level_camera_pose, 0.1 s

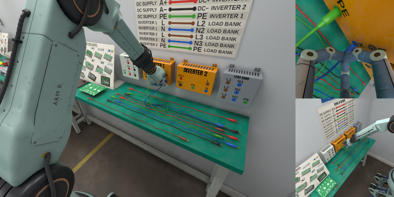R 64 396 687, 43 79 43, 90 -39 -18, 0, tips 0 -9 134, 4 3 130, -8 6 134. Camera 519, -4 58 81, 100 6 0
R516599422543579543590461482000t500500500i500500500m500500500

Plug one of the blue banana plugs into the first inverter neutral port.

R517599423543579543590461482003t500515488i486491487m519488482
